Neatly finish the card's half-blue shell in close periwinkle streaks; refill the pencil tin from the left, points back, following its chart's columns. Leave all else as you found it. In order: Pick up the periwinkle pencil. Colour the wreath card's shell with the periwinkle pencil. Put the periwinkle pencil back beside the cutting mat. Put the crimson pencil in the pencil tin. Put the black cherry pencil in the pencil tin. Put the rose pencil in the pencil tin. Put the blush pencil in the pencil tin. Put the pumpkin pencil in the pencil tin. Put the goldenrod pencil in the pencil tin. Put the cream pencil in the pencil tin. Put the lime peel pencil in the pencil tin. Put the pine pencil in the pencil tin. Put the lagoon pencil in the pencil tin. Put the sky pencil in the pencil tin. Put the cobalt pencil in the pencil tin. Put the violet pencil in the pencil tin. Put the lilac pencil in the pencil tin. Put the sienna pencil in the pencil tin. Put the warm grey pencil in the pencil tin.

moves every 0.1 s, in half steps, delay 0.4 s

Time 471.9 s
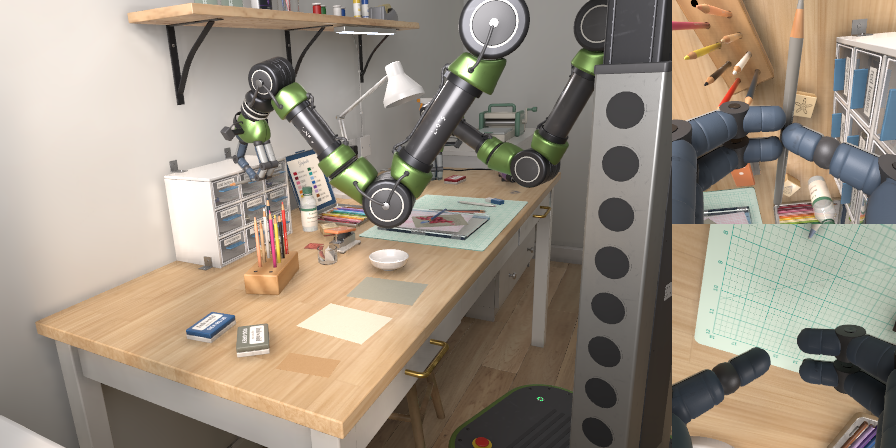C516 R574594676500600500490500401017t500482630i512517631m488517631e629573603 L455559550494600504429493570000t500508629i512492630m488492630e527569520

L595526652504550502500
L589530655503548500500
L585536656500548500500
L580540656500548500500
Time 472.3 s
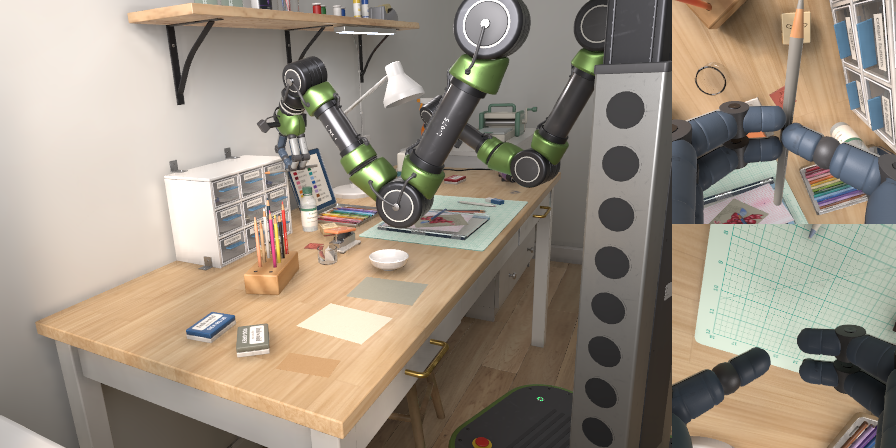C516 R574594676500600500490500401017t500482630i512517631m488517631e629573603 L473560574493599508451490587000t500508629i512492630m488492630e535572527

L577544656499550501500
L572550655499550501500
L568554656497550500500
L564560654496550498500t500489493i500513491m500513491
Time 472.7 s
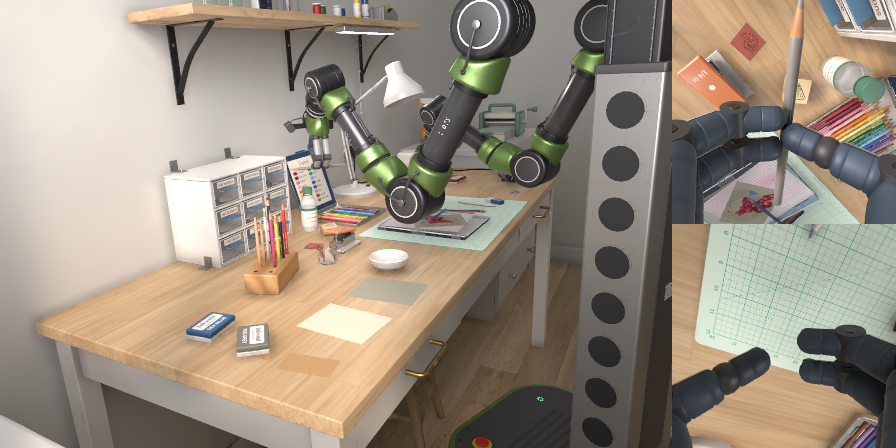C516 R575594676500600500490500401017t500482630i512517631m488517631e629573603 L487565600495599509477490597000t500508629i512492630m488492630e540571536

L560566653494550500500
L556572649494550500500
L550578643494548500500
L543582630494546500500
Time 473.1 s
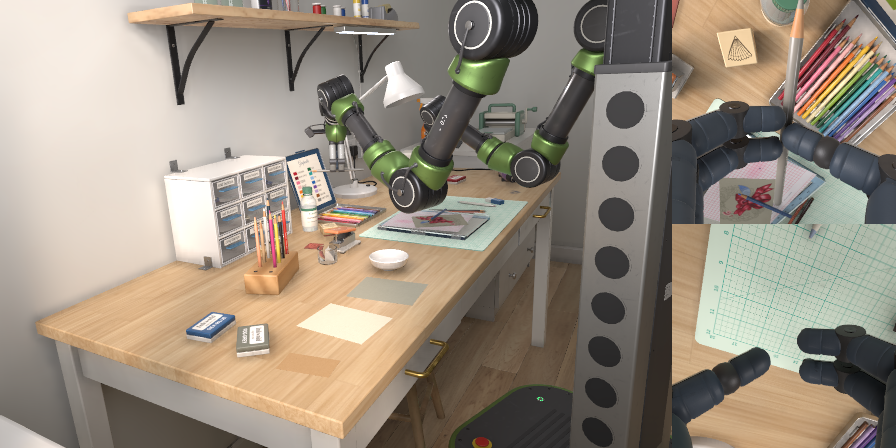C516 R575594676500600500490500401017t500482630i512517631m488517631e629573603 L499574625497600508505492600000t500508629i512492630m488492630e542567547

L537586614494542500500
L527582590494536500500
L518576566497526500500
L509564541499518501500
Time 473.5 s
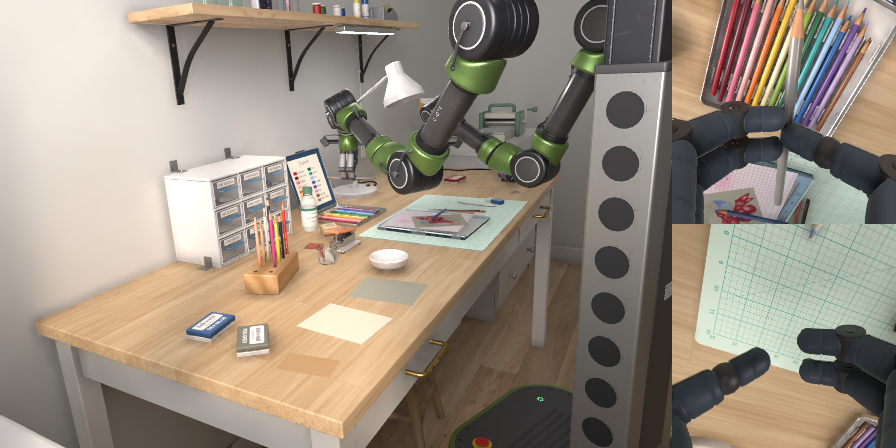C516 R575594676500600500490500401017t500482630i512517631m488517631e629573603 L507586650500600504532496595000t500508629i512493630m488493630e542557561

L505550520500510500500
L501532507
hold
hold
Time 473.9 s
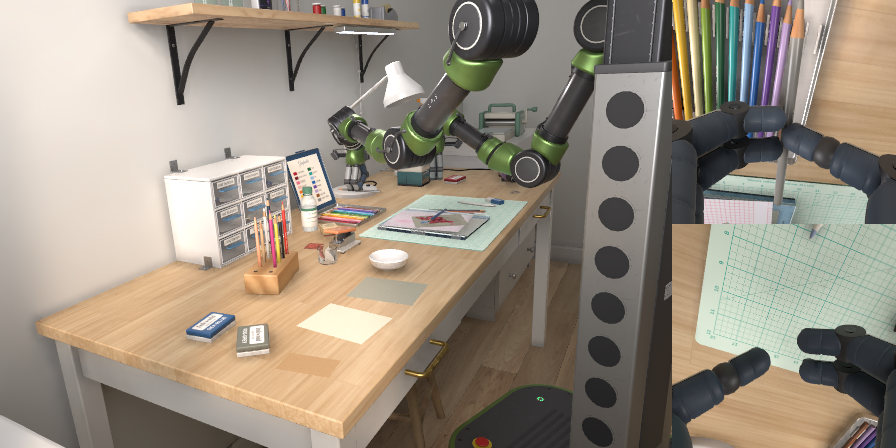C516 R575594676500600500490500401017t500482630i512517631m488517631e629573603 L512599665500600500550500586000t500508629i512493630m488493630e540546572

hold
hold
hold
hold
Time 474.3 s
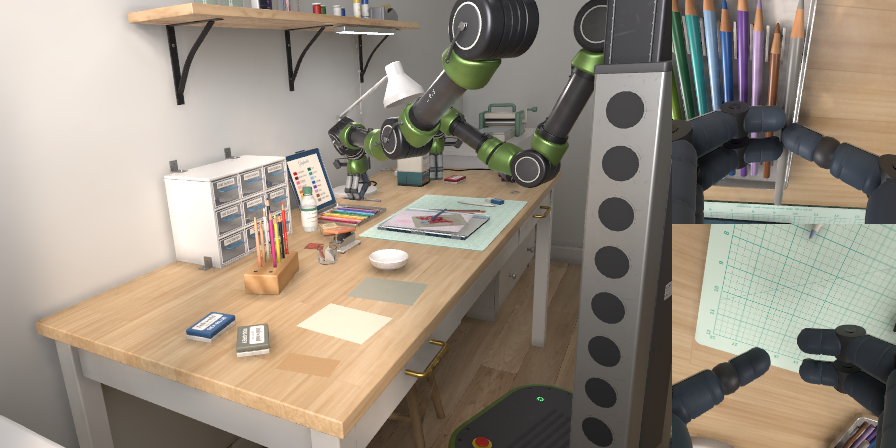C516 R575594676500600500490500401017t500482630i512517631m488517631e629573603 L512605667500600500553500585000t500508629i512493630m488493630e540544573

L499498496
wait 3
L502506496
L502516496
L502522496
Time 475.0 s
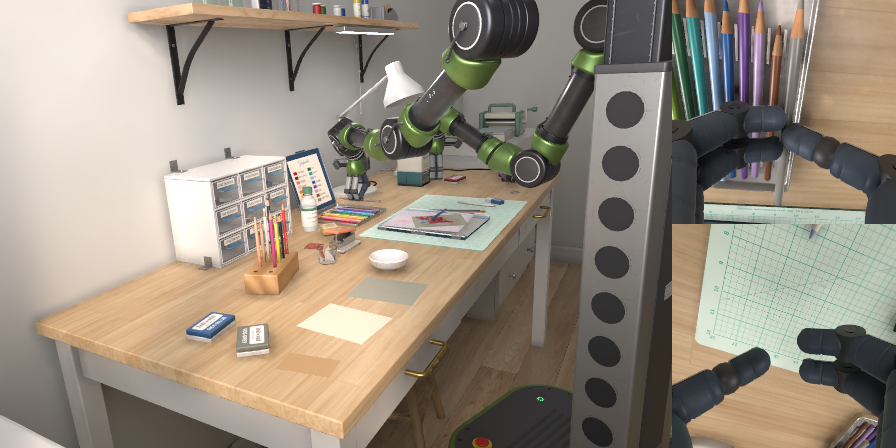C516 R575594676500600500490500401017t500482630i512517631m488517631e629573603 L512605667500600500553500585000t500508629i512493630m488493630e539544573

L501524499
L501518499
L501514499
hold
L500504497
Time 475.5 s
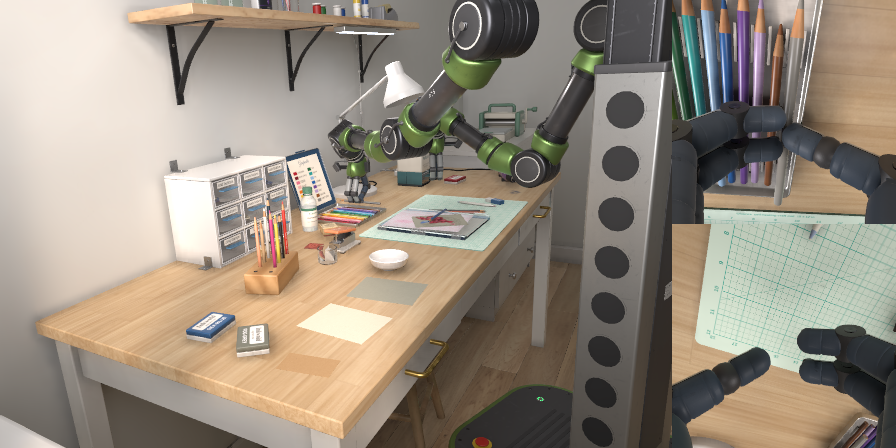C516 R575594676500600500490500401017t500482630i512517631m488517631e629573603 L512608666500600500553500585000t500508629i512493630m488493630e539544573

hold
Lt500492495i500510493m500510493
L500496497t500497499i500503498m500504498
L502494496t500501500i500499500m500499500
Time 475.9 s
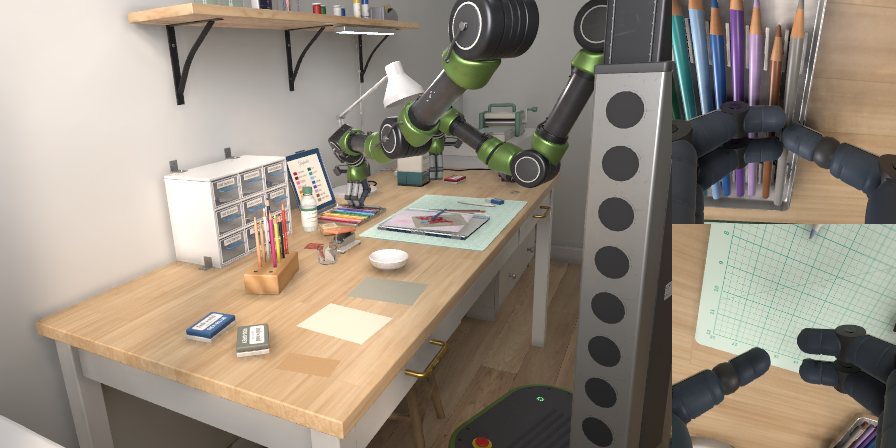C516 R575594676500600500490500401017t500482630i512517631m488517631e629573603 L512610667500600500553500585000t500508629i512493630m488493630e539544574

L503492497t500502500i500498500m500498500
L503492497500502500500t500505500i500495500m500495500
Lt500507500i500494500m500494500
L500496497
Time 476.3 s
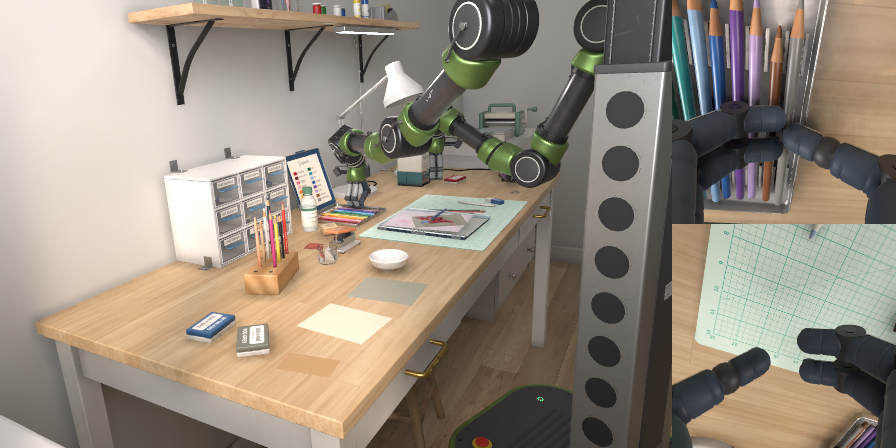C516 R575594676500600500490500401017t500482630i512517631m488517631e629573603 L512611667500600500553500585000t500508629i512492630m488492630e539544574

Lt500503501
hold
hold
L504488493
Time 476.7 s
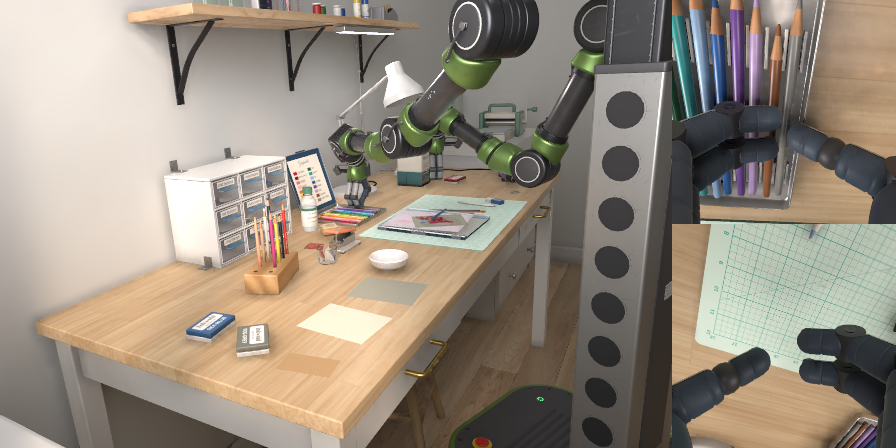C516 R575594676500600500490500401017t500482630i512517631m488517631e629573603 L512610666500600500554500584008t500513629i512488630m488488630e539544574

L510478488502502496500
L525466468502510490500
L538460447505520485500
L550454425510530485500
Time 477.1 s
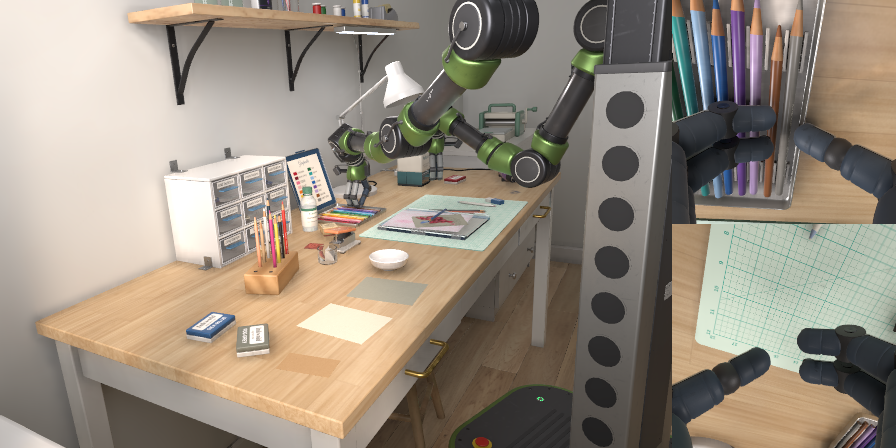C516 R575594676500600500490500401017t500482630i512517631m488517631e629573603 L512609666500600500554500584012t500515630i512486630m488486630e539544573

L560454407519538488500t500504500i500496501m500495501
L565452394527542496500t500512500i500488501m500488501
L569452387532542505500m500489500
L569450382534538512500i500492500
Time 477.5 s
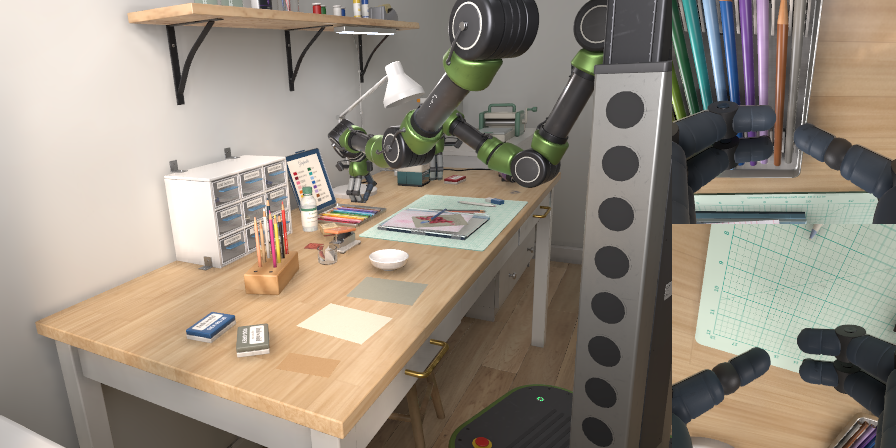C516 R575594676500600500490500401017t500482630i512517631m488517631e629573603 L517604660507600502561494579012t500515630i512486630m488486630e541552567

L570448379535532516500
L568442377532524519500
L567440376531516521500
L562440380525508520500
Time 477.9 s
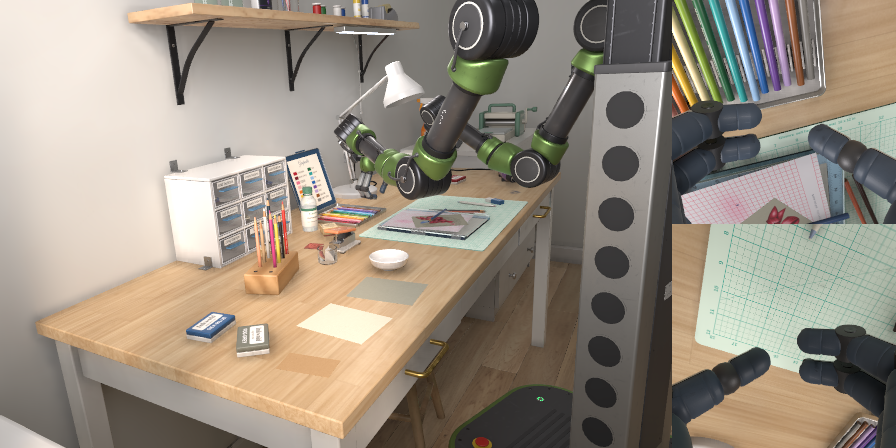C516 R575594676500600500490500401017t500482630i512517631m488517631e629573603 L528596643508598518577483561033t500526630i512476631m488476631e549568549

L555444387519500517500
L543454403514494514500
L535466420510490510500
L523482443506490506500
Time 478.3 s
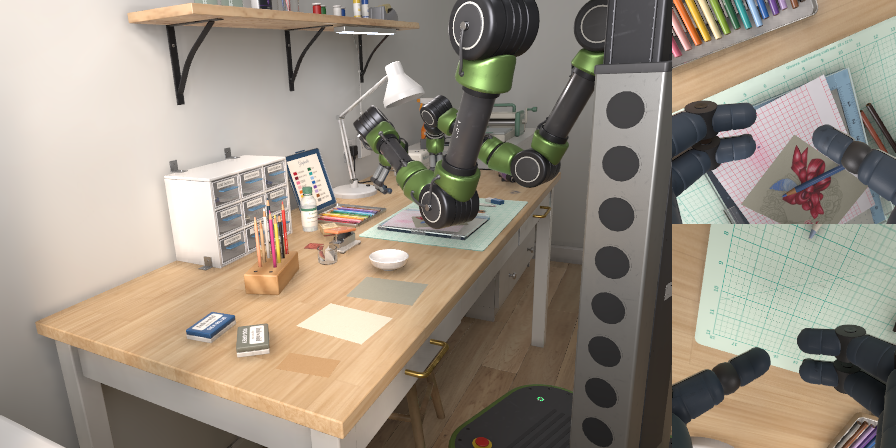C516 R575594676500600500490500401017t500482630i512517631m488517631e629573603 L539586623499594535585483549035t500527630i512474631m488475631e560578528

L515494464
L506502480
L503502492500498500500
hold
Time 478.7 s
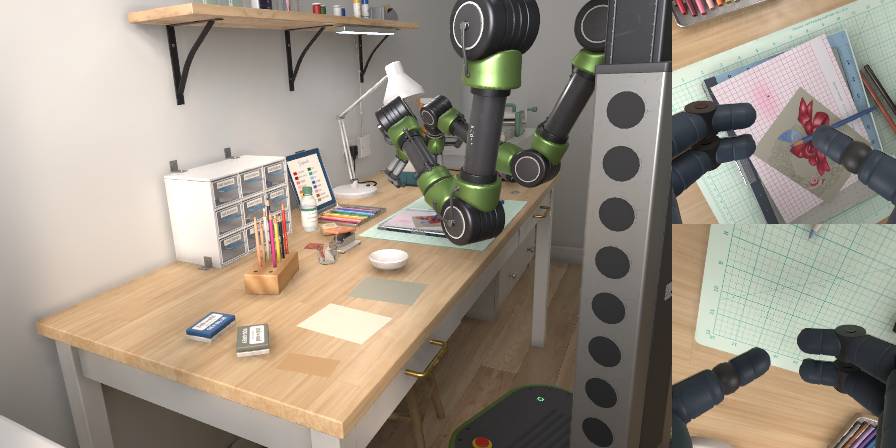C516 R575594676500600500490500401017t500482630i512517631m488517631e629573603 L545580609491591541584485552035t500527630i512474631m488475631e567581514

hold
hold
hold
hold
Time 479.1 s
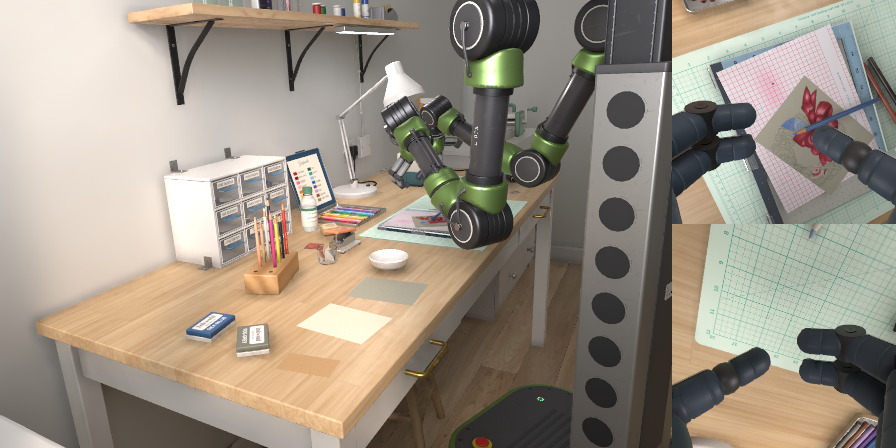C516 R575594676500600500490500401017t500482630i512517631m488517631e629573603 L546580607490591541583485553035t500527630i512474631m488475631e568581512

L501500499
hold
hold
L501500499
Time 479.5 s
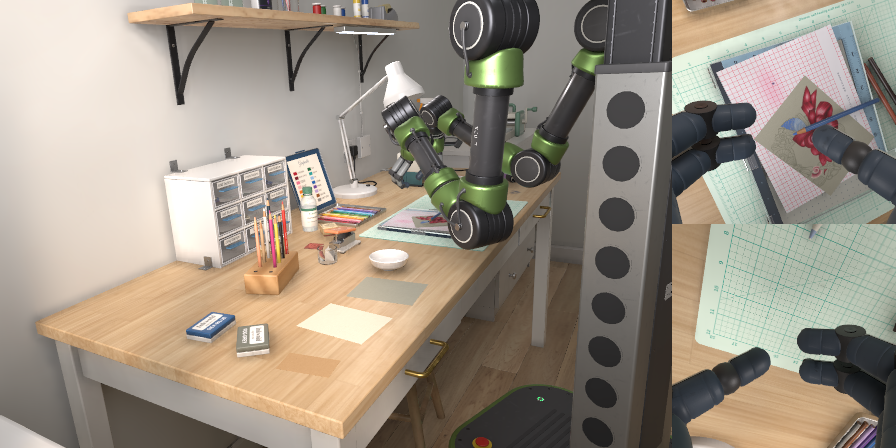C516 R575594676500600500490500401017t500482630i512517631m488517631e629573603 L546580607490591541583485553035t500527630i512474631m488475631e568581512

hold
hold
hold
hold
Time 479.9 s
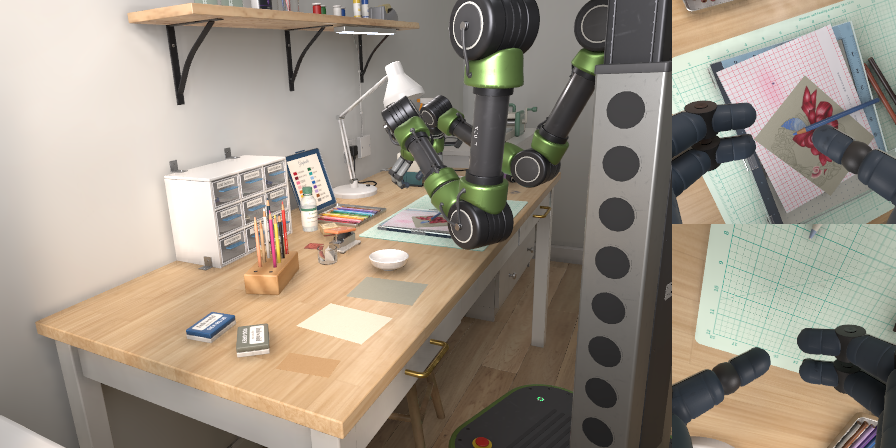C516 R575594676500600500490500401017t500482630i512517631m488517631e629573603 L546580607490591541583485553035t500527630i512474631m488475631e568581512

done
